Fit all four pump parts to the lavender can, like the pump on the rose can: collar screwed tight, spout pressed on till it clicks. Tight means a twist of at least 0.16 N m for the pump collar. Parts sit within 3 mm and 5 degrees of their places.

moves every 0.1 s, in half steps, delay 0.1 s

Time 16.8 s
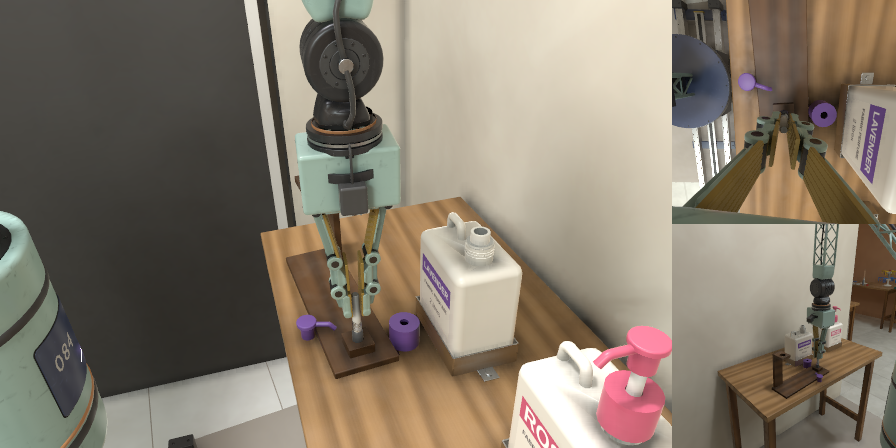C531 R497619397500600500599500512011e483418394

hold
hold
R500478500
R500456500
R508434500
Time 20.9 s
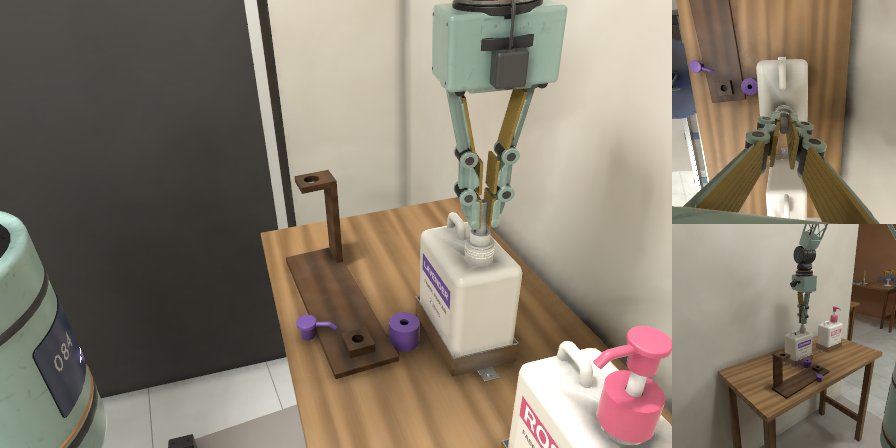C531 R539585396501600500600499507010e470405387

R500504500
hold
hold
hold
hold
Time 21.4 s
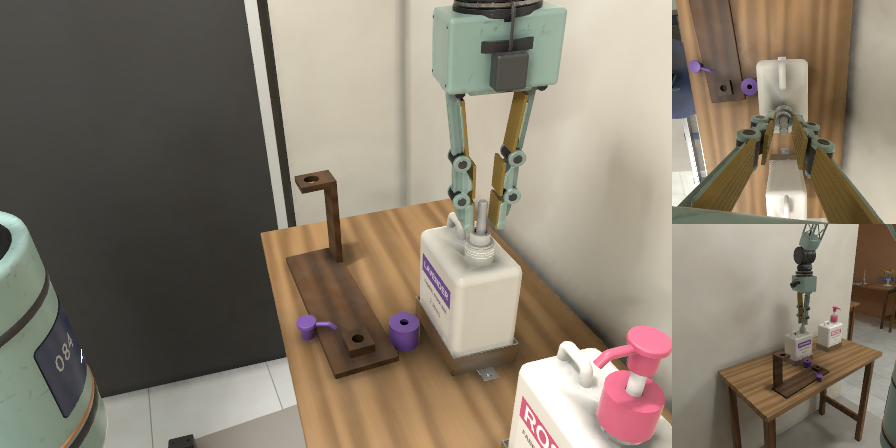C531 R539585396501600500600499507026e470405387

R500494500
R500474500
R500450500500500500540
R500432500500490500540
R497426500500478503540
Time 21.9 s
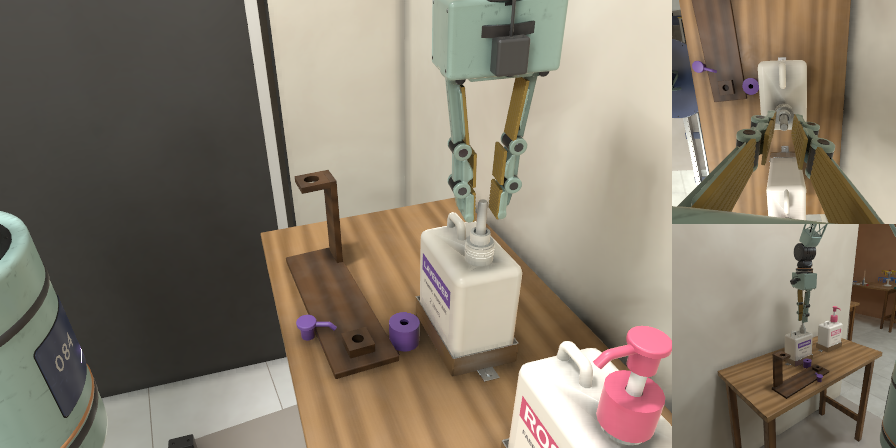C531 R539578396501600500600499508033e464401386

R496428499500470503532
R493436493500466500500
R484448485500462500500
R472462477499462501500
R465492473500462503500
